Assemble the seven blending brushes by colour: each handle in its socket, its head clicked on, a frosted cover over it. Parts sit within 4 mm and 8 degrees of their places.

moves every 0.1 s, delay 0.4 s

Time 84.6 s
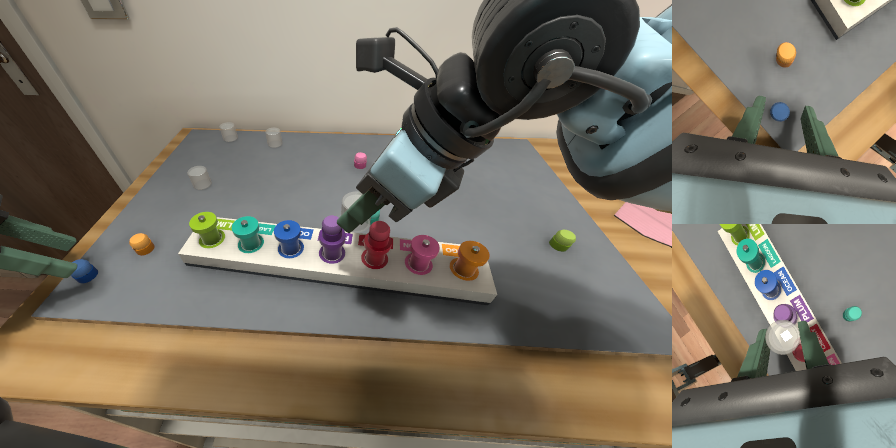C545 R505558310455587522544500590034e599535277 L407577308542586528556500417045e351533223 E510546

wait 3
R494500503 L500506501
R488501505 L499513502500500501500
R485502507 L499517502
R485502507 L500518501
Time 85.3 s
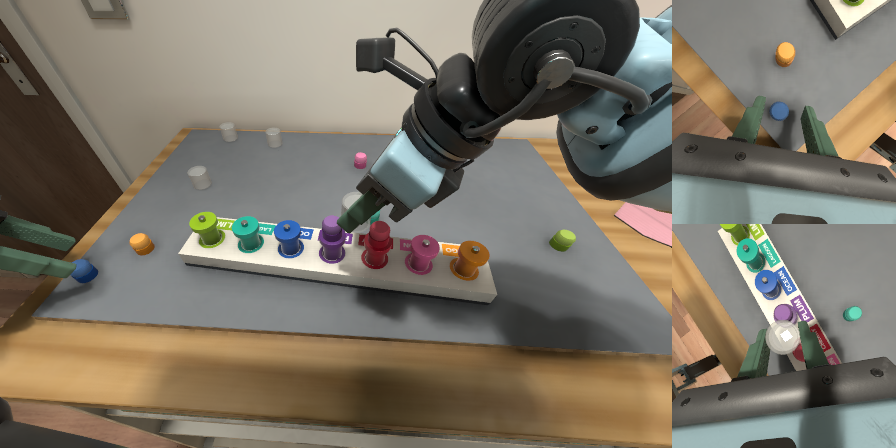C545 R505558310455587522544500590034e599535277 L407577308542586528556500417045e351533223 E510546

R489502505 L500514500
R493504502 L500508500500500500460
R497507501 L500504500500500500460
R499510501 L500501500500500500462
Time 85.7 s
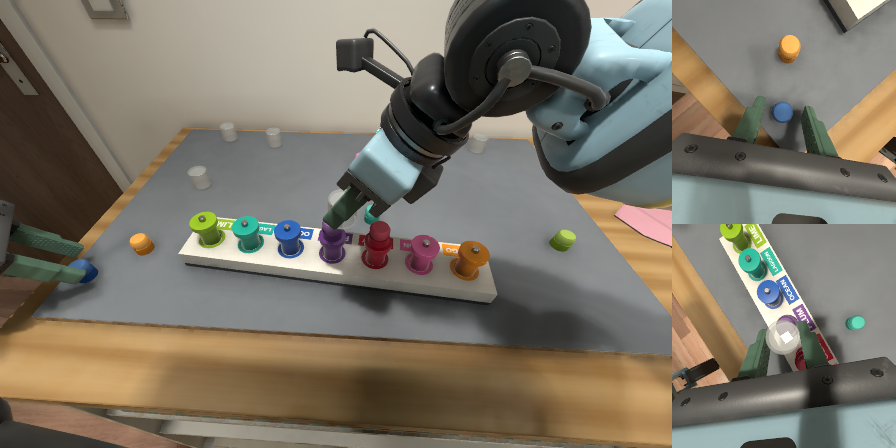C545 R500558313455587522544500590034e595535279 L407582308541587528556500417045e351533223 E510546

R500512500
R501514500
R500513500
R500511500
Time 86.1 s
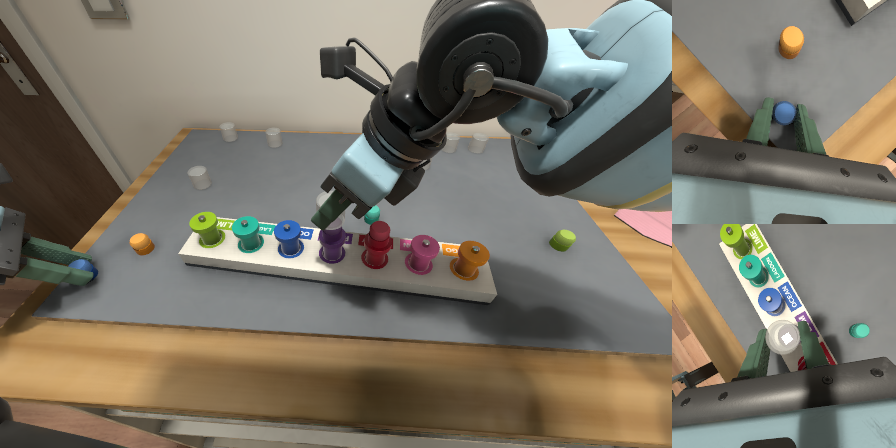C545 R497561314455587522544500590034e592535280 L407586308541587528556500417026e351533224 E510546

R500512499
R500510500
hold
hold
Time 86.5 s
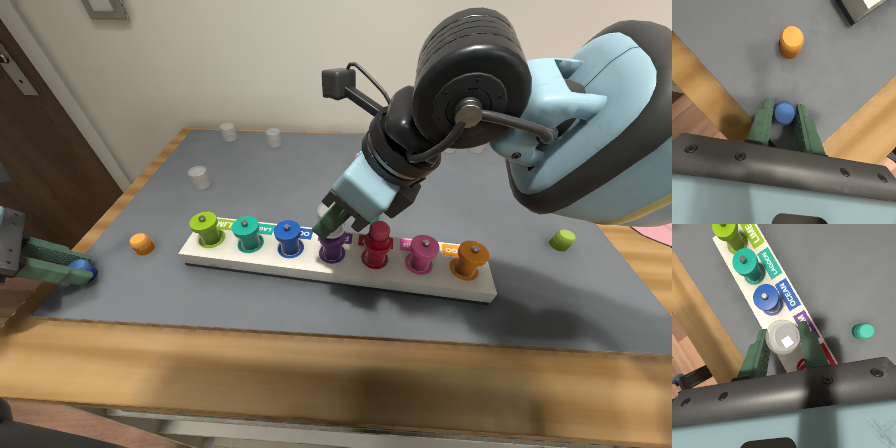C545 R497565314455586523544500590034e592538280 L407586308541587528556500417025e351533224 E510546

hold
R500502500
R500500500
R500499501
R501500501
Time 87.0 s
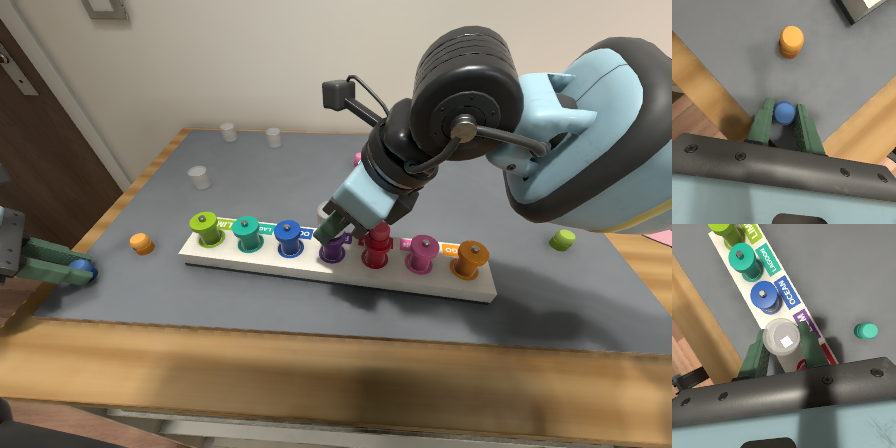C545 R497567314455586523544500590034e593540280 L407586308541587528556500417025e351533224 E510546

R501502501
R500505500
hold
hold
hold
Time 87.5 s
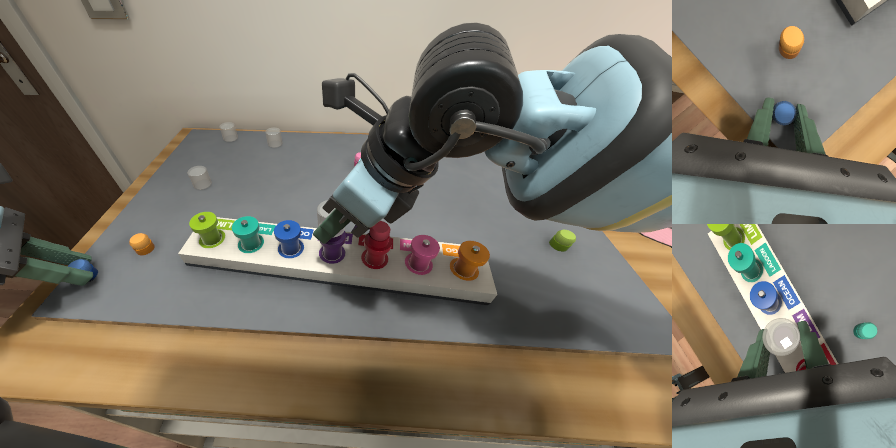C545 R497567314455587522544500590034e593539280 L407586308541587528556500417025e351533223 E510546

R500503500
R500506500
R500506500
R500506500
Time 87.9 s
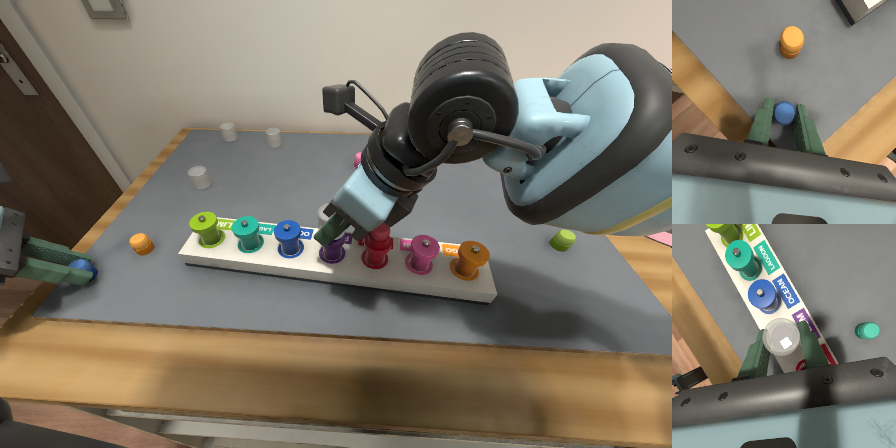C545 R497568314455587522544500590034e593540280 L407586308541587528556500417025e351533223 E510546

hold
hold
R500503500 L501494501
R500500500500500499514 L504487501500501500500
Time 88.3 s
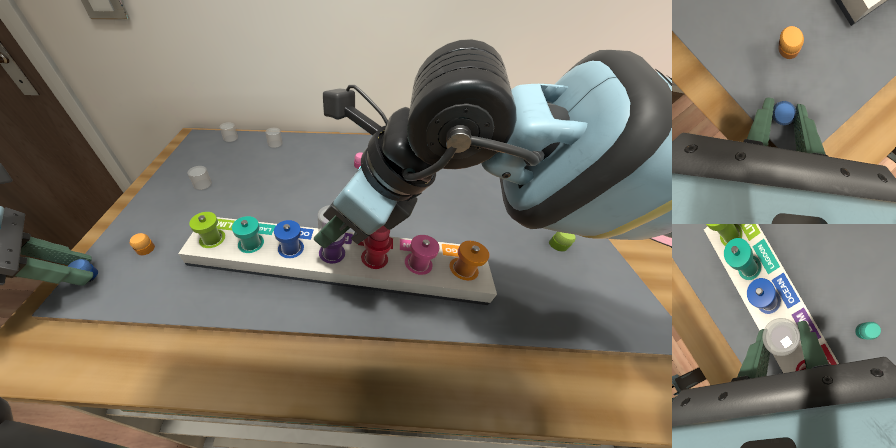C545 R497569314454586522544500590034e593541280 L407586308541587528556500417025e351533224 E510546

L513481501
L523478501500502500500
L530479501500502500500
R501498500500501500500 L534481501500502500500
R501491501500502500500 L535484502500502499500
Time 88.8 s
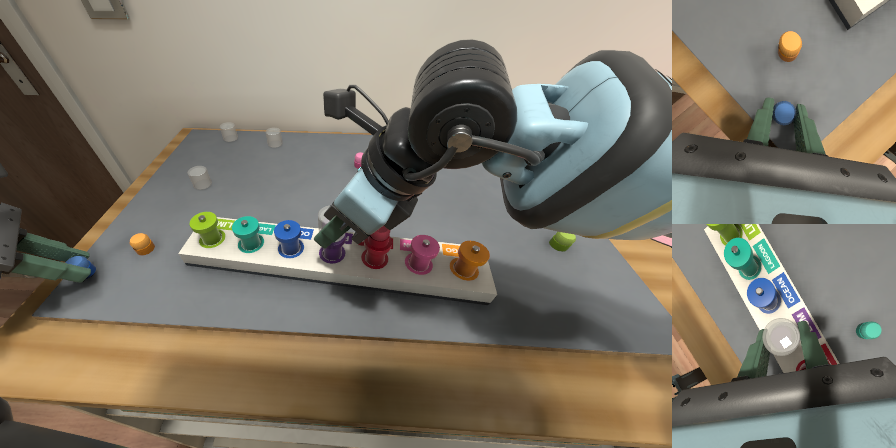C545 R497569314455587522544500590041e593541280 L408582309541587528556500417025e351533225 E510546

R501482501500504501497 L536486502500502499500
R502468503501508501500 L536487502500502500500
R504458507502511501500e497471499 L537487502500502500500
R507458519502513501500 L537488502500502499500
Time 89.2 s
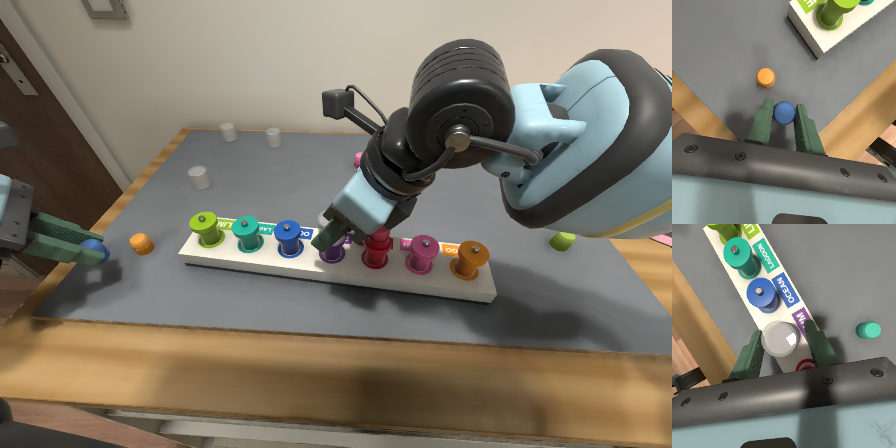C545 R498569314455587522545500589048e593540280 L422573309542587527553500415025e352536236 E510546

R509467531501513501500 L537489502500502499500e514505540
R509483542501513502500 L538490502500502500500
R509498549502513502500 L538490502500502500500
R510511550502514501500 L538491501500502500500
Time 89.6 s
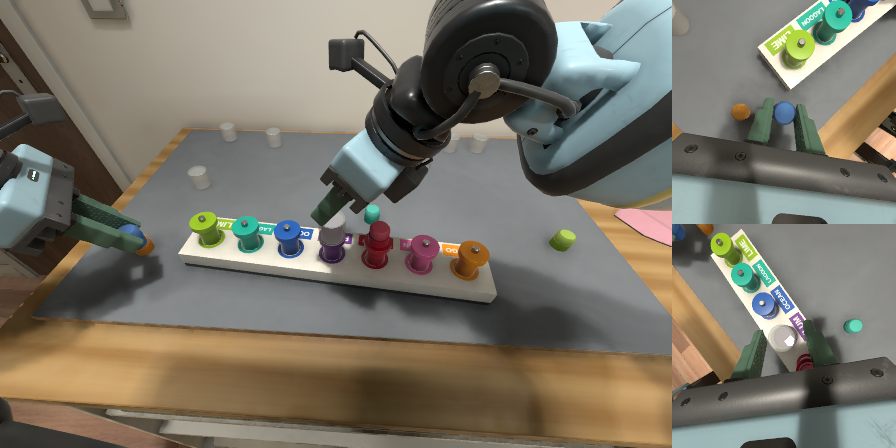C545 R499554317457585530556499583045e592530280 L438567310543587525551500414025e356541253 E510546

R510517549502514501500 L537491502500502500500
R509520548502513502500 L537492502500502499500
R509523548502513501500 L537495502500502499500e529496532
R509525547502514501500 L535499502501502500500
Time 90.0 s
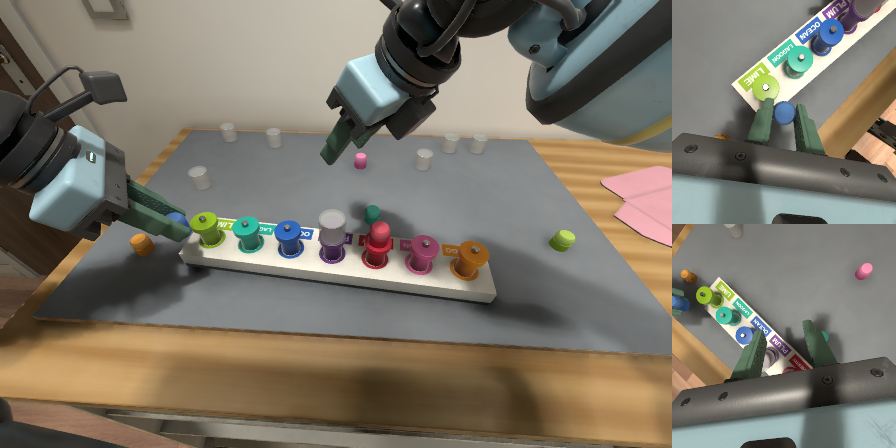C545 R503548336462584540571499570045e587528281 L454563311544587524548500412025e365542271 E510546

R508526545502513501500 L529504501501502500500
R508527544503513501500 L517508500
R507529543503513501500 L507509500
R506530537502512501500
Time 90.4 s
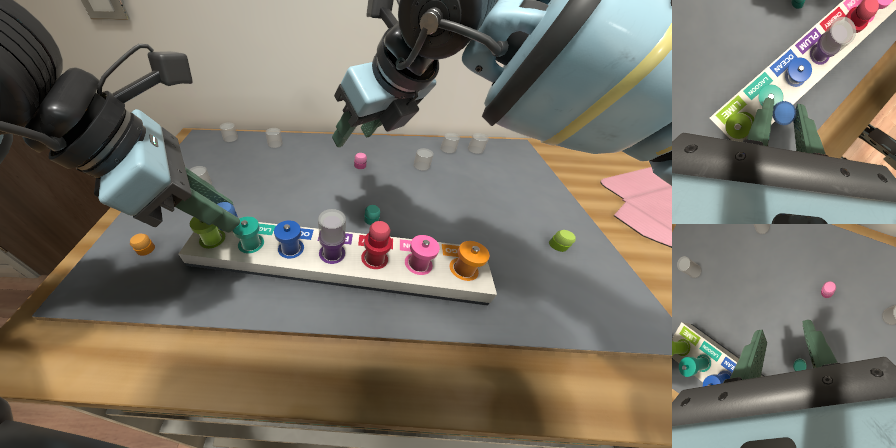C545 R507556356470582548584499554045e580532284 L470560312545587522545500411025e377541286 E510546

R505529530502511501500 L500502500
R503524518502508501500 L500500500
R501516508501505501500
R500508503
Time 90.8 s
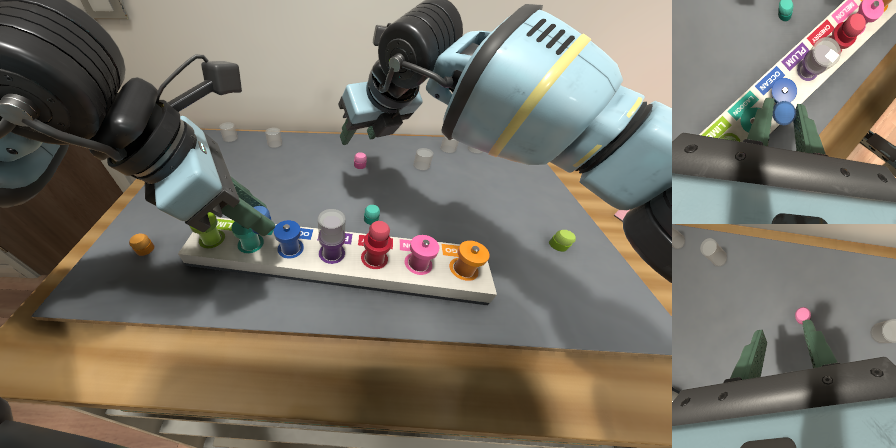C545 R510566373477580555592499539045e572536286 L476563312545587522544500410025e380543289 E510546

hold
hold
hold
R503502501 L505500503
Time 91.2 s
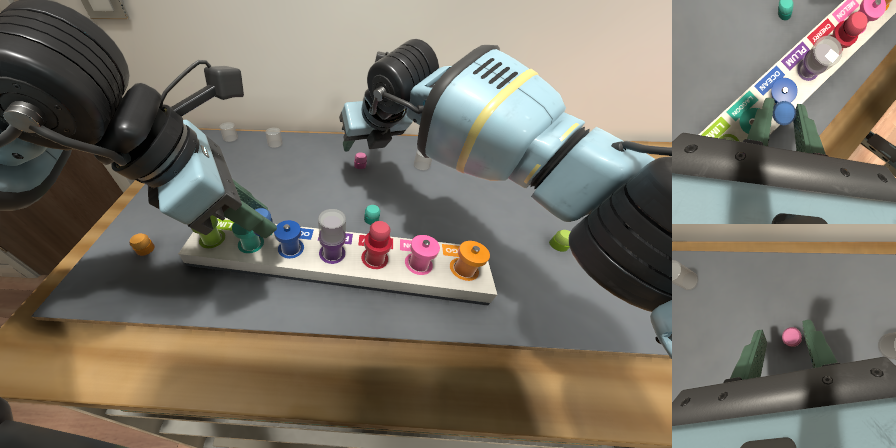C545 R512576382483579559596500527045e565541287 L477564312545586522544500410025e380543289 E510546

R504504502 L511501506
R504508502 L514502507
R502512501 L513502507
R500515500 L510503505
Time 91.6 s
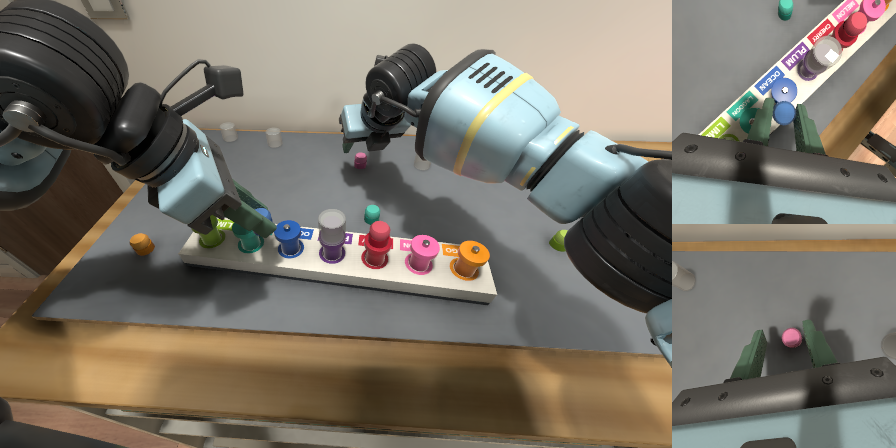C545 R512576382483579559596500527045e565541287 L477563312545586522544500410025e381543289 E510546

R500515500 L506503503
R500512500 L502504501
R500508500500500500460 L501506500
R500504499500500500460 L500508500
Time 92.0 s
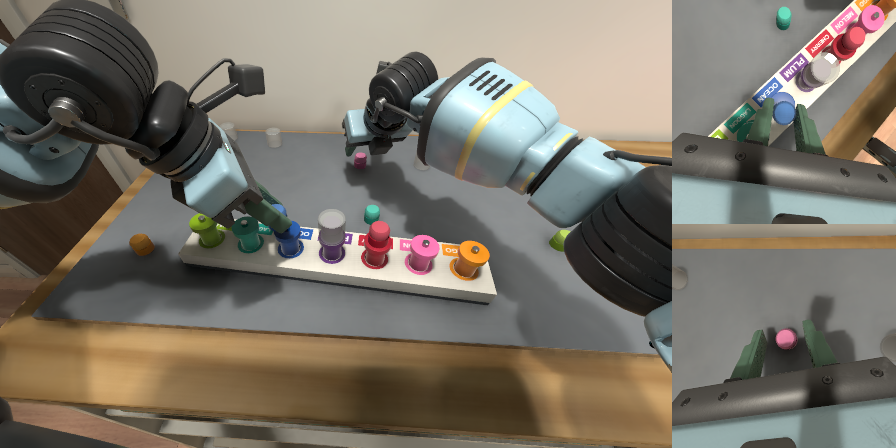C545 R513580383483579559596500527045e565543287 L482564315545586522544500410025e385543292 E510546

R500501500500500500460 L500509500
L499511500
L499515500
L500516501
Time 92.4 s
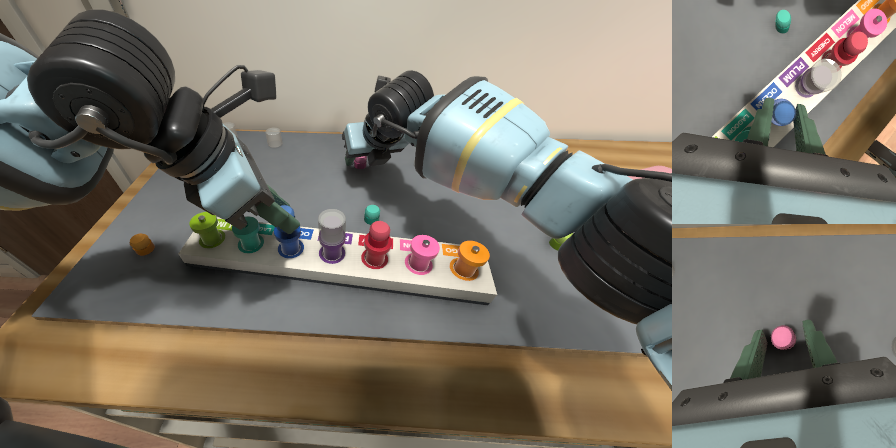C545 R513585383483579559596500528034e566546287 L483566316545586523544500410025e387545293 E510546

L500518500
L500518500
L500520500
hold
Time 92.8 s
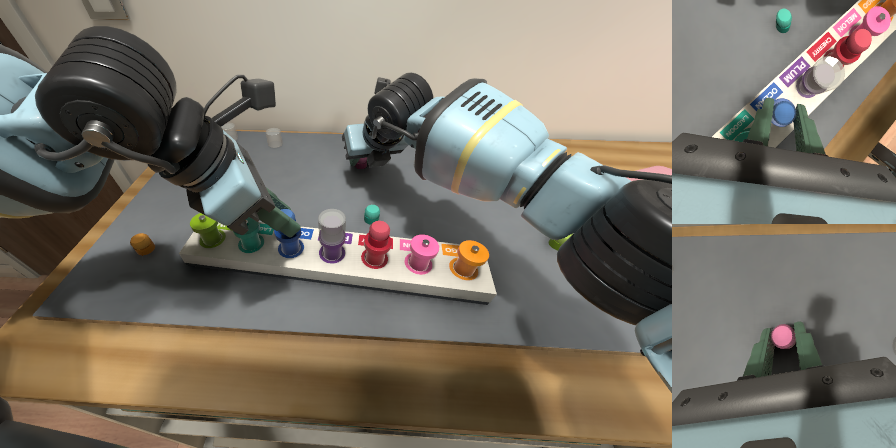C545 R513585383483579559596500528026e565546287 L483568316546585524544501410025e386546293 E510546

hold
hold
hold
hold
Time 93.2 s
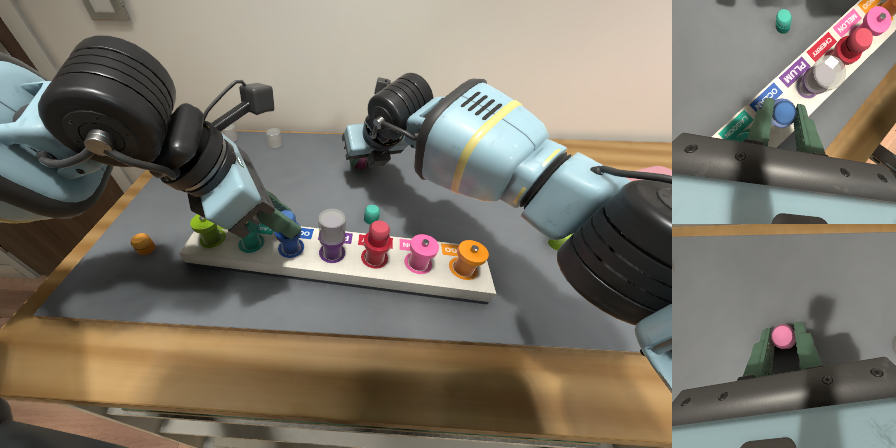C545 R513585383483579559596500528026e565546287 L483568316547585525544501410026e385547293 E510546

R500502503
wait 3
R500494500500498500500 L499511500
R501487496500496500500 L499504500
R505481486500494500500 L500499500
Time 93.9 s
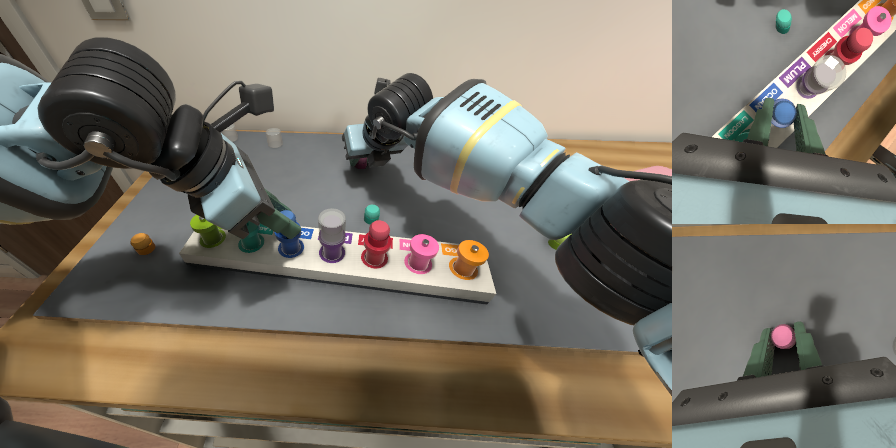C545 R513585383483579559596500528026e565546287 L483568316547584525544501410025e385547293 E510546

R508478474500492500500 L500495499
R510479466500491500500 L500494500
R511483462500490500500 L499498500
R511487461500490500500e540495487 L499504500
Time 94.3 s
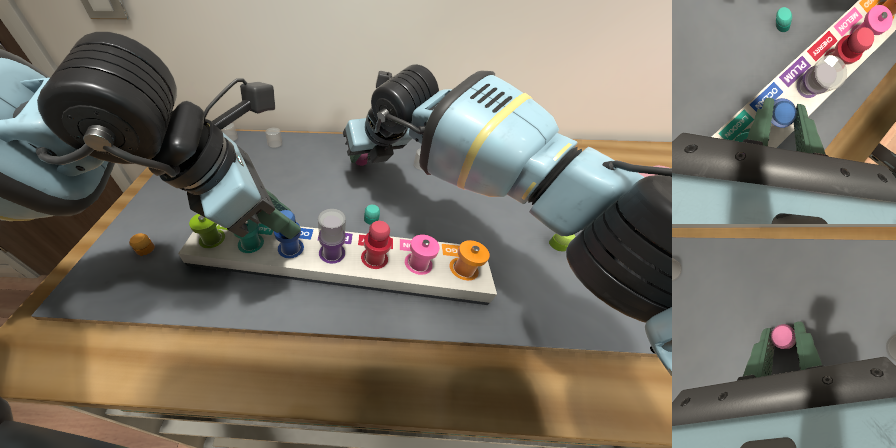C545 R514582381481579558595500531026e567544287 L483568316546586523544500410026e386546292 E510546

R511489461500490500500e538495485 L499506500499500500514
R512491460499489500500 L500504500
R512491460499489500500 L500502500500500501500
R512491460500490500500
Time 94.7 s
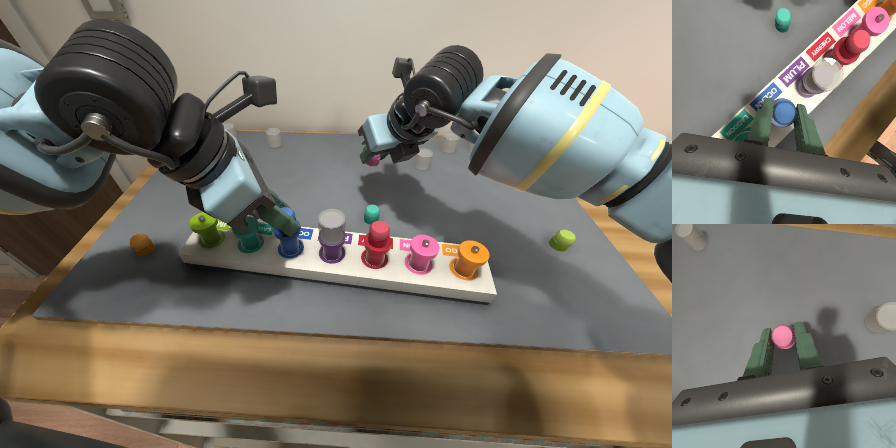C545 R518574366473578556590500544026e584542283 L483567316545586522544500410026e387545293 E510546

R512492460500490500500 L499499500
R512492459499490500500 L497493500
R512493459499490500500 L493485500500499500500
R512493459500490500500e526497478 L479482501500498500500e483489488
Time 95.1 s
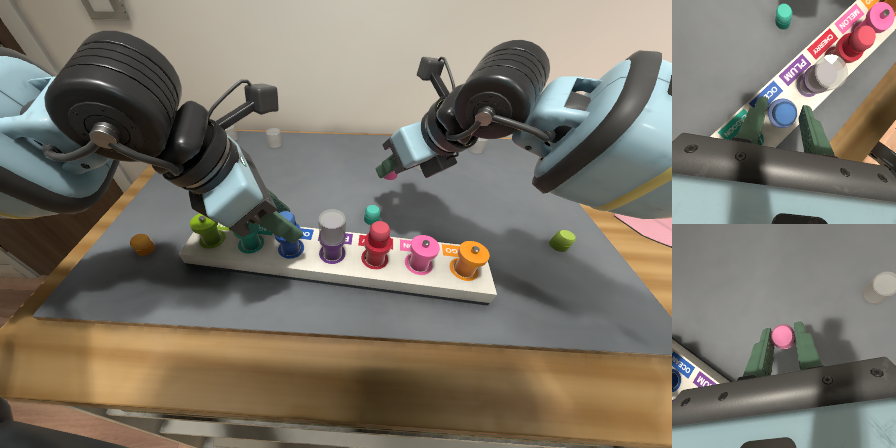C545 R523569349465579551582500557026e600541276 L483569316545587522544500410040e386546293 E510546

R511493459500489500500e526497476 L465483502500498500506
R511493459500489500500 L455491503500497500500
R511494460499490500500 L451500504500497500500
R511496463499491500500 L451507505500497500500
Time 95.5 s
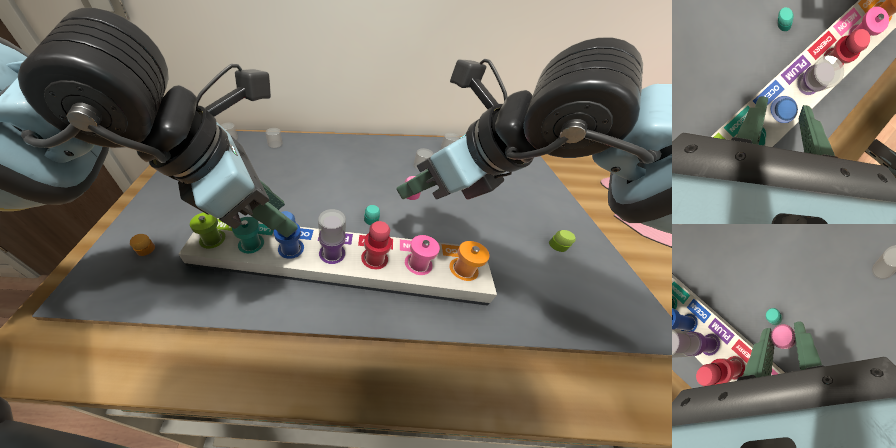C545 R529566329457579545572499569026e615541265 L479564316545587523545500411040e383543291 E510546

R509498468500492500500 L451509505
R507501477500494500500 L451511506499498501500
R504503487499496500500 L452513506499497501500
R501503495 L453515506500497500500
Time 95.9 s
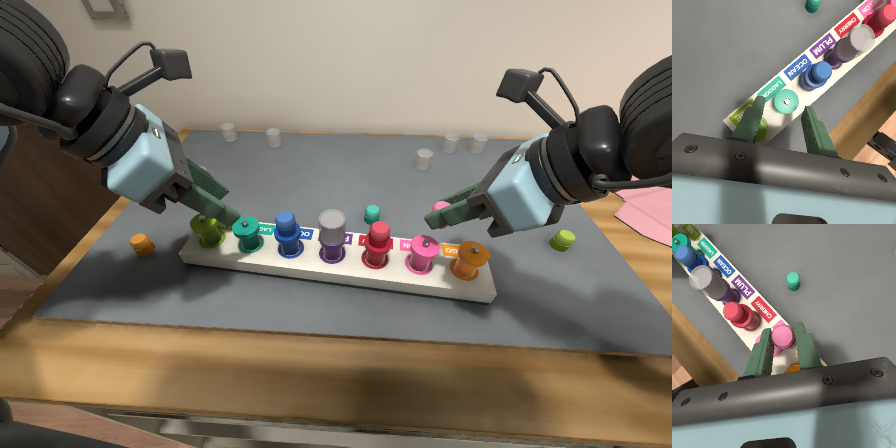C545 R533563314452579539562500578026e623540257 L461562317544586525549500413046e372543280 E510546

L454516506500497500500
L459518505500497500500
L467520504500497500500
L480518502
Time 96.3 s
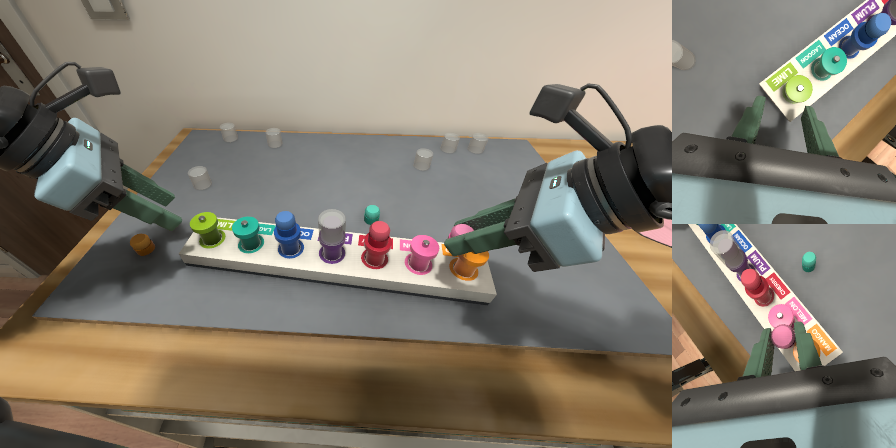C545 R536564305449579534556500583026e628541250 L438568320543587526552500415046e358542258 E510546

L491514501
L498508500
hold
L500500500
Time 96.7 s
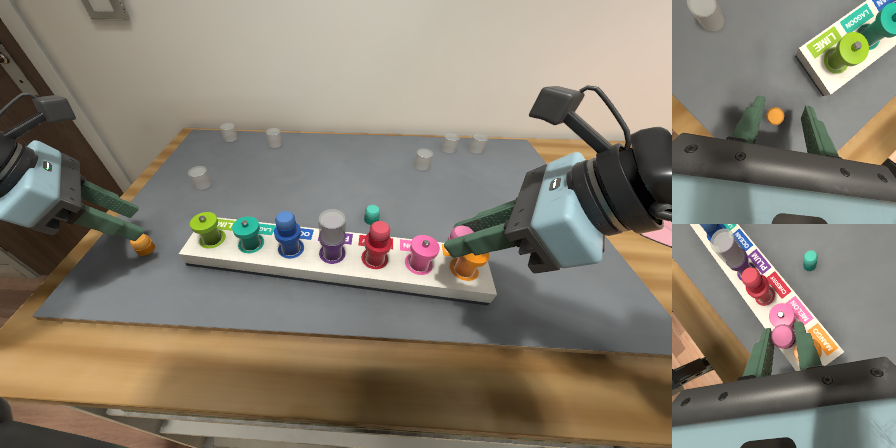C545 R535564305449579534556500583026e628541251 L424575321542586528555500417046e354540247 E510546

hold
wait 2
R500500499
R501499498
hold
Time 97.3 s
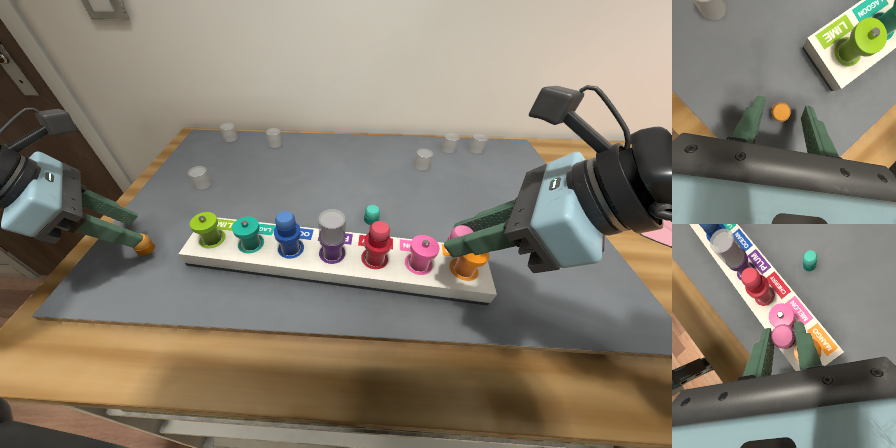C545 R535564305449579534556500583026e628541251 L423577321542587528555500417046e354539245 E510546

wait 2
R493501504 L500506500
R487501507 L500513500500499501500
R484502509 L499517500
R484502510e490497514 L500517500500500500500
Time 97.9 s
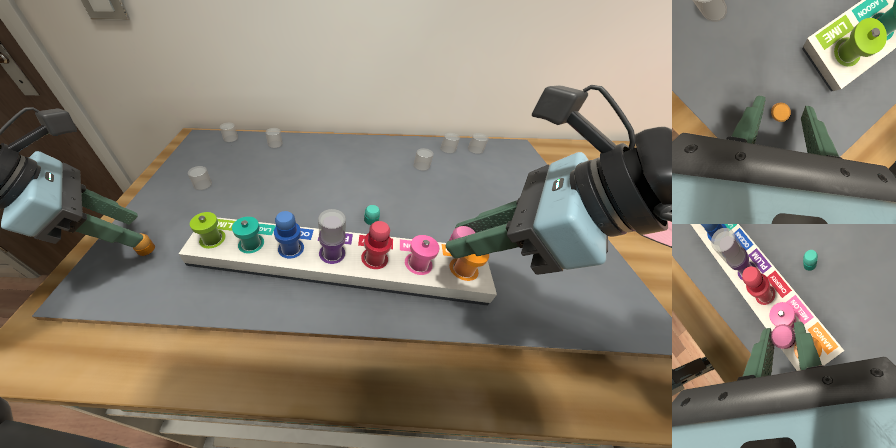C545 R536563305449579534556500583026e628541250 L423577321542587528555500417046e354540245 E510546

R488503507 L500513500
R493503504 L500509500500500500460
R497505502 L500504500500500500460
R499506501 L500501500500500500460
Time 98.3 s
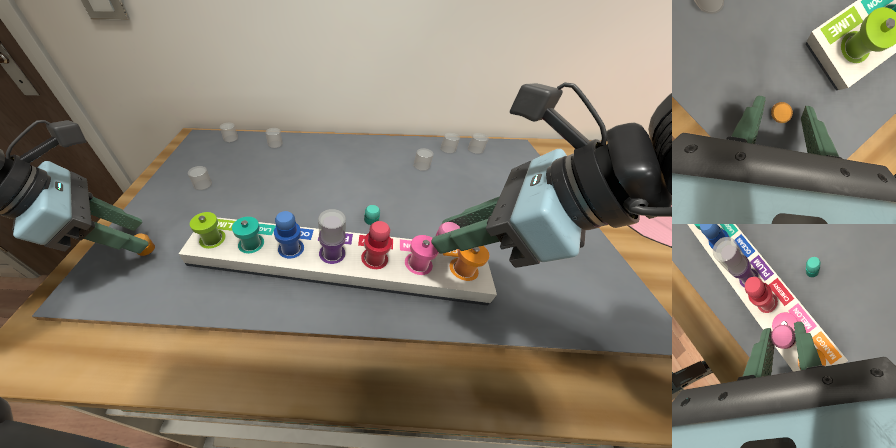C545 R531564307449579534556500583026e625541255 L423582321541587528556500417046e354540245 E510546

R500507500 L500500500500500500470
R500509500
R500510500
R500514500
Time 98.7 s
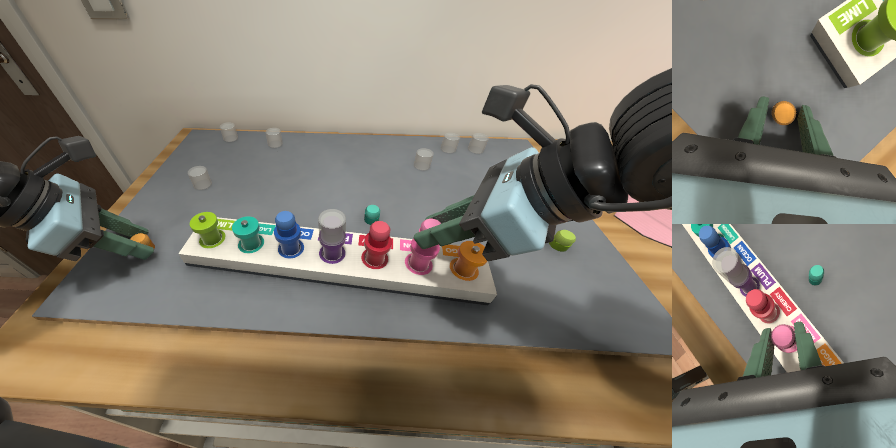C545 R528565309449579534556500583026e622541258 L423586321541587528556500417030e353540245 E510546

R500517500
R500519500
R500519500
R500521500
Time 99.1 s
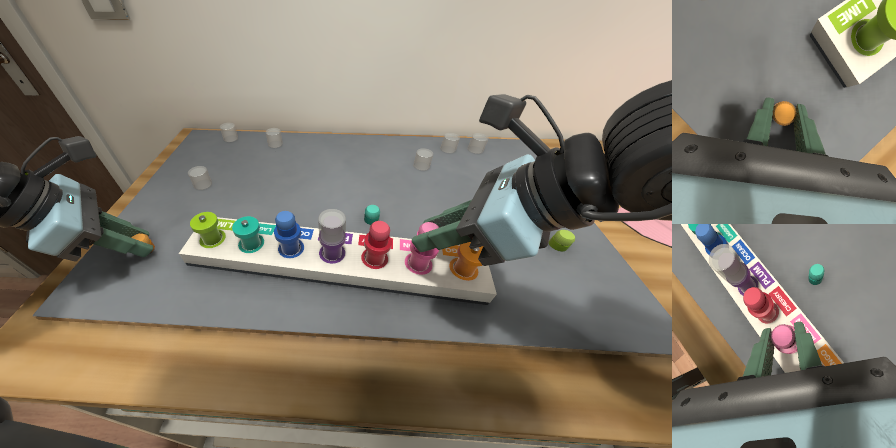C545 R528567310449578535556499583026e623542258 L423586321541587528556500417026e353540245 E510546

hold
hold
hold
hold
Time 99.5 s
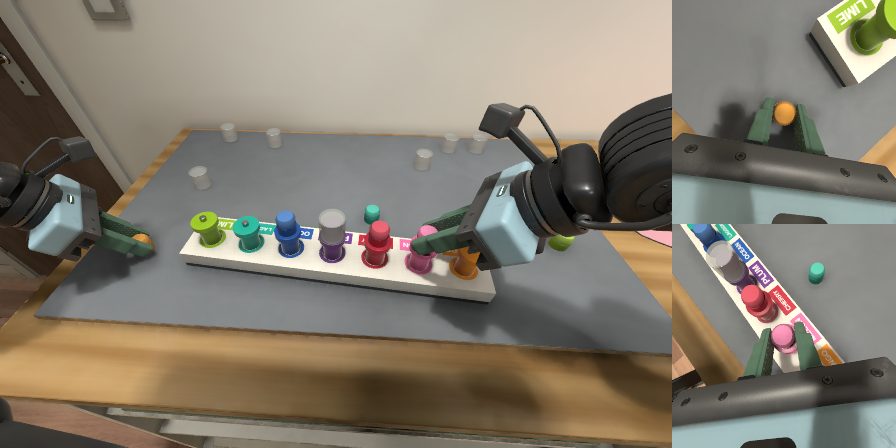C545 R528569310447577537556499583026e623544257 L423586321541587528556500417026e354540245 E510546

hold
L500501503
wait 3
R500512500 L501494501
R500505500 L502485501500501500500
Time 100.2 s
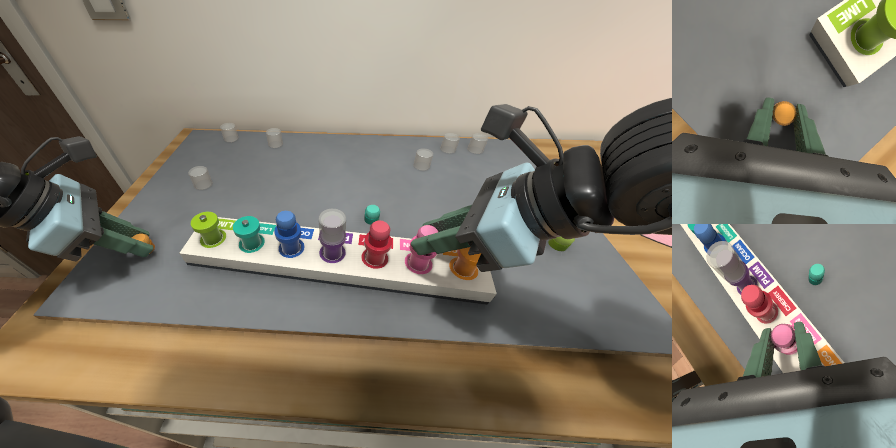C545 R528569310447576537556499583026e624544257 L423586322541587528556500417026e354540246 E510546

R500499499 L505474500500502500500
R500495499 L510466499500502500500
L518464497500502500500
L526468496500503500500
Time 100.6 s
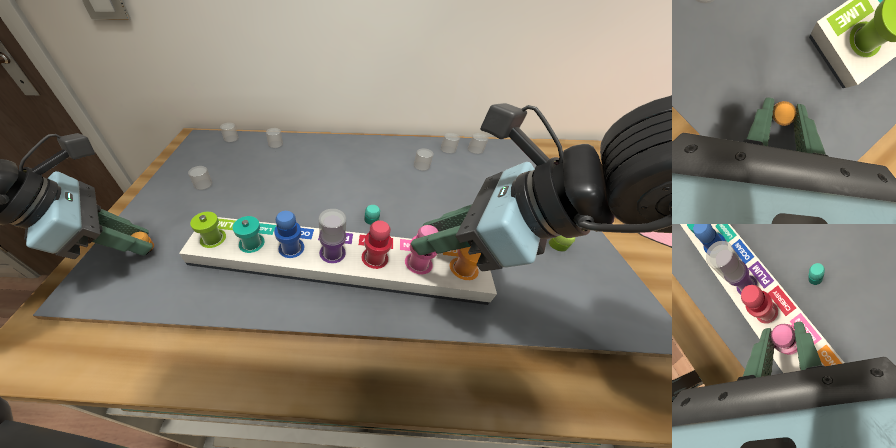C545 R528568310448578536556499583026e623544257 L423583321541587528556500417026e354540245 E510546

R501503500e500501500 L532474495499503500500e510501528
R501506500500500500513e500500499 L536479494499503500500
R501505499 L538482494500503500500
L540486494
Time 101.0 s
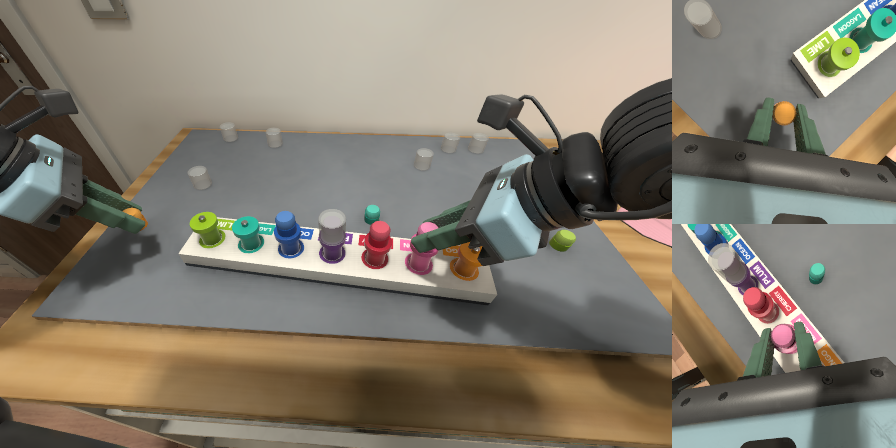C545 R527567310449579535556500583026e622542258 L430568320542587527553501415026e356541252 E510546

R500501500 L541489494500502499500
R500499501 L541491494500503499500
R501492501500502500500 L541492494500503500500
R503483503500504500500 L541493493500503500500
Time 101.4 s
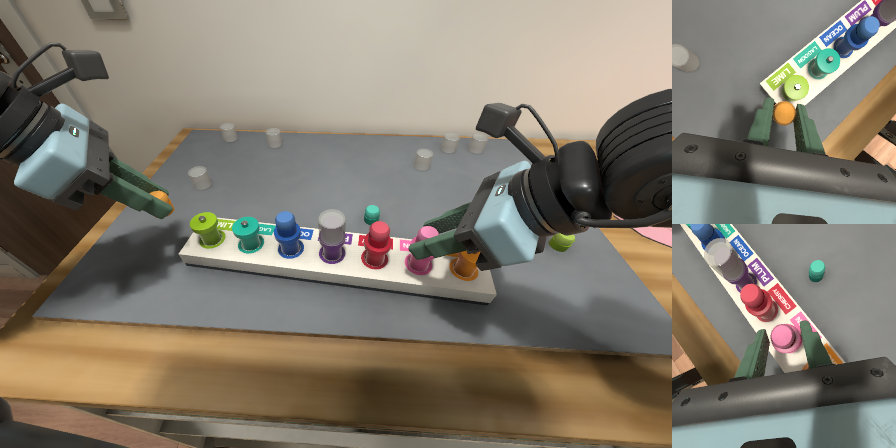C545 R528569309449579535556500583039e623543257 L444561318543587524549500413026e360541263 E510546

R508475514501507500500 L542494493
R514472527501510501515 L541495493500502499500
R518480538501511501500 L541495494500503499500
R520490546502512501500 L542495494500503500500e536491526
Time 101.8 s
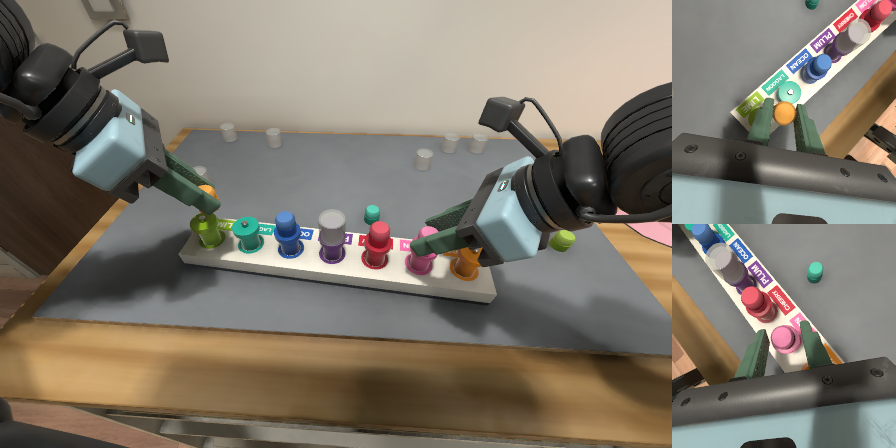C545 R528567310450579536558500582039e623542258 L462557316544587523546500411026e370541278 E510546

R520498549502512501500 L542496493500503500500
R520502549502512501500e491498509 L542497493
R520505549502512501500 L541497493500502499500
R519507550502512501500 L541497494501503500500
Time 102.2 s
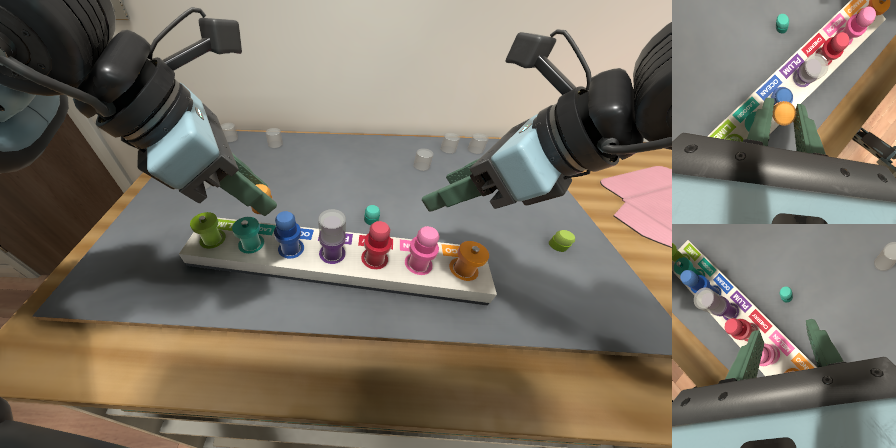C545 R534557323455578544569499573054e621538259 L480555313545587521543499410026e384540291 E510546

R519510550501512501500 L542499494500503500500
R520510549502512501500 L542498493500503500500
R519510548502512501500 L541499493500502499500
R519511549502513501500 L541500493500502499500
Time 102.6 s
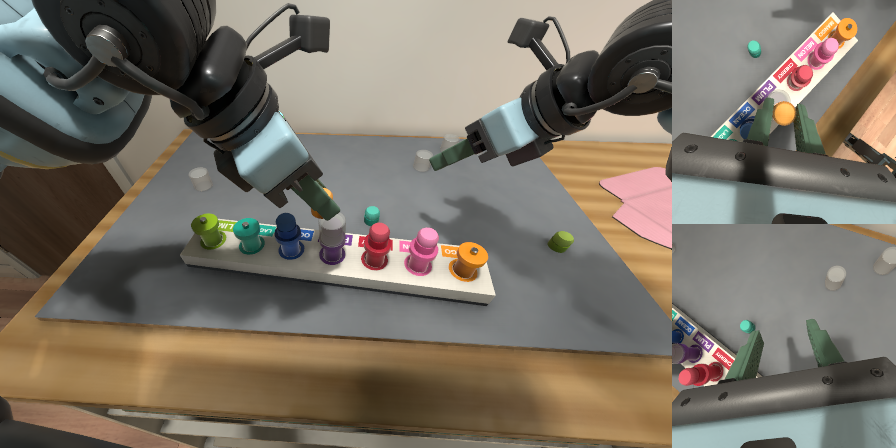C545 R543558344462576553581499559054e617538263 L498554310546587519539500408026e400537301 E510546

R518512549502513501500 L542501494500503500500
R518513548502512501500 L541503494500503500500
R518514547502512500500 L536505494501502499500
R517516545502512500500 L530508494501502499500
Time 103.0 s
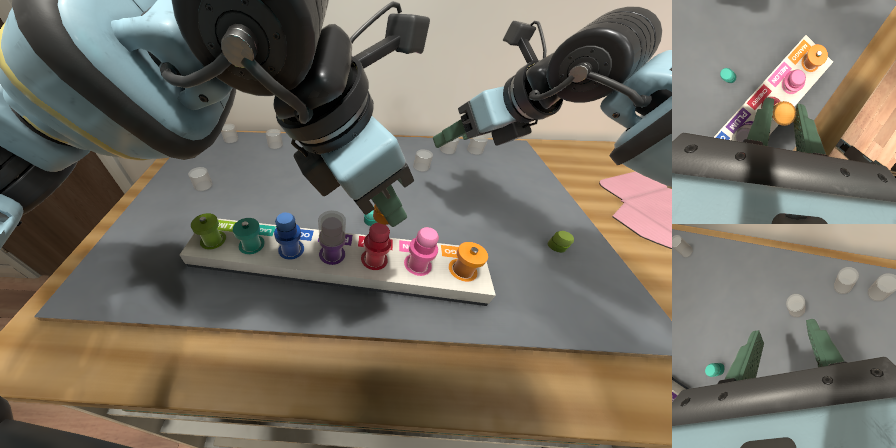C545 R552562368472574562591499542054e607541272 L519554307547587517535500406026e422534307 E510546

R514517540502510501500 L519509497
R513518534502509501500 L509509499500501500500
R509517523501507500500 L503506500
R504515512501505500500 L501503499
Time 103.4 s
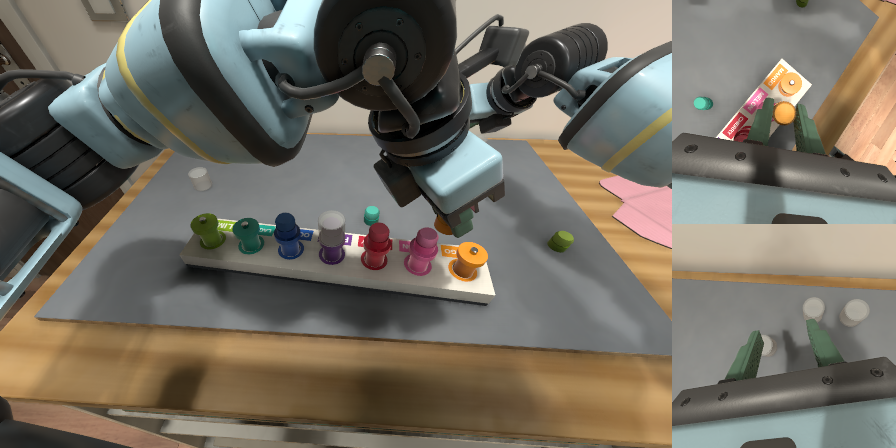C545 R560568389483572567597500525054e593542280 L535556304547587516532500405026e437534308 E510546

R502509505501503500500
hold
hold
hold
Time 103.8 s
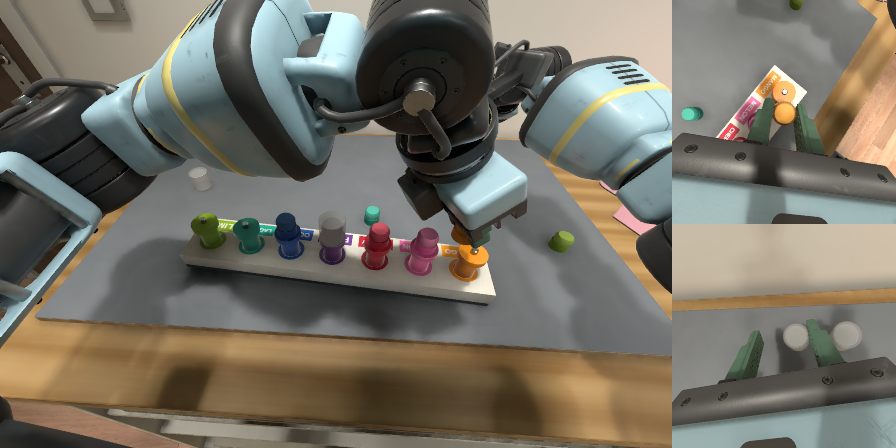C545 R564574399489571569599500516054e581542284 L537559304547587516531500405026e439535308 E510546

hold
hold
hold
L499499499
